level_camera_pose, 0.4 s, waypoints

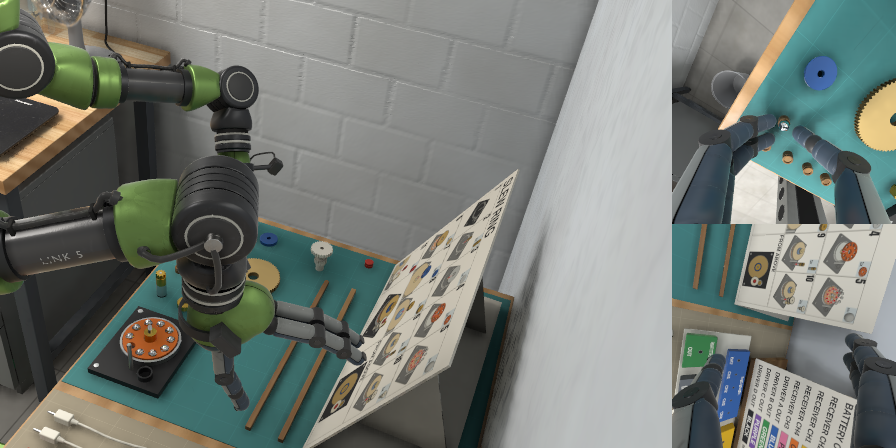R 23 620 512, 62 78 5, 78 -62 5, 126, tips 0 -75 146, 12 74 147, -12 74 147. L -95 832 1018, 0 100 0, 20 0 -98, 18, tips 0 18 146, 12 -17 146, -12 -17 147. Camera 854, 7 62 78, 99 -11 0
R506655378562578505578438505126t500500500i500500500m500500500 L476708504500600500520500402018t500500500i500500500m500500500

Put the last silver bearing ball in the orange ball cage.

L476708504500600501520501402008t500495500i500504500m500504500
